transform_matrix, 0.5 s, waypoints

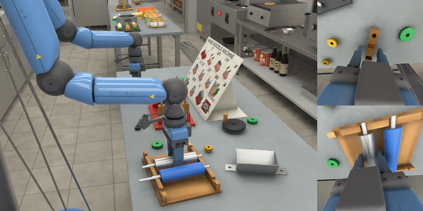R 441 -353 40, 0 0 -100, -11 -99 0, 41. L 541 291 36, 0 0 -100, -49 -87 0, 45. Base. Camera 103 -1089 600, 33 84 -42, 92 -38 -4
right matrix: 0.993 -0.114 0.002 0.441 -0.114 -0.993 -0.001 -0.353 0.002 0.001 -1.000 0.040; gripper: 0.041
left matrix: 0.872 -0.490 -0.002 0.541 -0.490 -0.872 -0.001 0.291 -0.001 0.002 -1.000 0.036; gripper: 0.045
base: 0.000 0.000 0.000

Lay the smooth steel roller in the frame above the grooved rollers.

right matrix: 0.994 -0.109 0.001 0.441 -0.109 -0.994 0.000 -0.353 0.001 -0.001 -1.000 0.040; gripper: 0.001
left matrix: 0.875 -0.485 0.002 0.540 -0.485 -0.875 -0.001 0.291 0.002 0.000 -1.000 0.035; gripper: 0.000
base: 0.001 0.000 0.000
